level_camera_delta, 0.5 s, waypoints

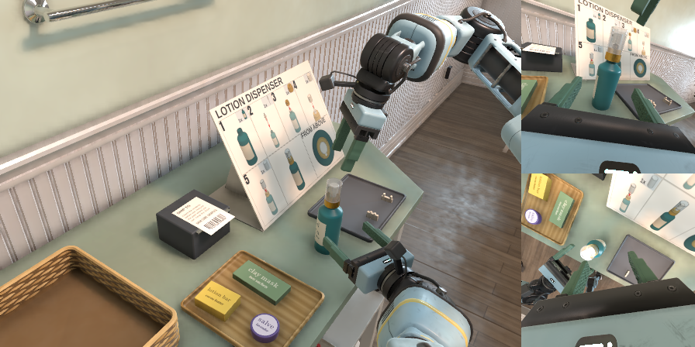R 177 450 762, -26 97 -2, -9 -1 100, 70. L 190 581 663, -48 0 88, 88 -1 48, 90. Base. Camera 664, 1 55 84, 100 -2 0

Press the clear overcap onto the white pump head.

R505496514500500499500 L508501484500500500500 B500500500
